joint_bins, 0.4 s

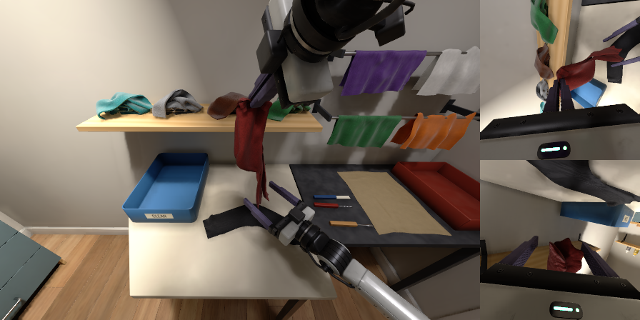R joints 4 36 -35 109 -163 0 -166, 525 -71 144, 78 63 0, -63 78 -1, 112. L joints 134 -5 -96 82 -94 98 10, 505 -35 470, 72 25 -64, -61 -21 -77, 5. Torso joints 394. Base. Head 0 38. Camera 156 0 576, 79 0 -61, 0 -100 0

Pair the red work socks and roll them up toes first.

128 128 128 128 128 128 128 223 128 128 128 128 128 128 128 5 128 128 128 128 128 128
